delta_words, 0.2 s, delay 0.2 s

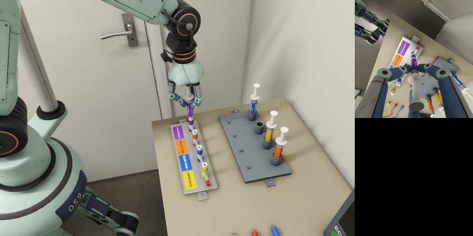R -10 516 588, 3 100 1, 99 -3 16, 16, tips 0 -15 146, 15 8 146, -14 8 146. Base. Camera 650, -6 70 71, 100 9 0

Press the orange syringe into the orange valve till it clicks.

R up 50 open 20t500489500i508506500m491505500
